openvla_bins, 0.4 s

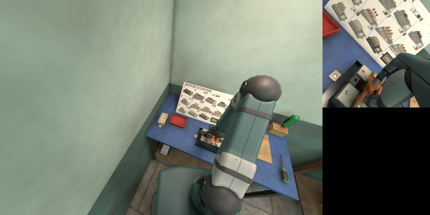R 356 202 904, 0 70 71, 38 -66 65, 14, tips 15 26 124, 15 67 125, 6 44 74. Base. Camera 956, 0 -63 -78

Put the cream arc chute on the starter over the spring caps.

102 98 147 133 112 80 133 128 114 128 129 141 128 128 128 128 128 128 128
